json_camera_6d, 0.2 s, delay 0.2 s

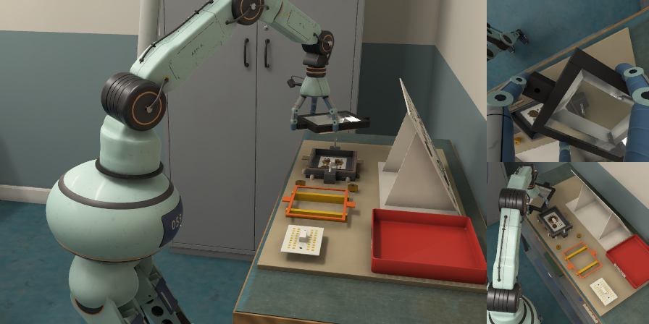R 218 -121 1834, -2 95 32, 93 -10 35, 138, tips 0 -66 150, 75 35 144, -74 35 144. Base. Camera 617, 1 -94 -33
{"arm": {"position": [0.218, -0.121, 1.834], "rotation": [-0.365, -0.305, 0.880, 0.931, -0.104, 0.350], "gripper": 0.138, "thumb": [0.000, -0.066, 0.150], "index": [0.075, 0.035, 0.144], "middle": [-0.074, 0.035, 0.144]}, "base": [0.000, 0.000, 0.000]}

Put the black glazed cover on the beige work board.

{"arm": {"position": [0.201, -0.146, 1.927], "rotation": [0.122, -0.330, 0.936, 0.992, 0.051, -0.111], "gripper": 0.124, "thumb": [0.000, -0.039, 0.150], "index": [0.007, 0.015, 0.143], "middle": [-0.008, 0.015, 0.143]}, "base": [0.000, 0.000, 0.000]}
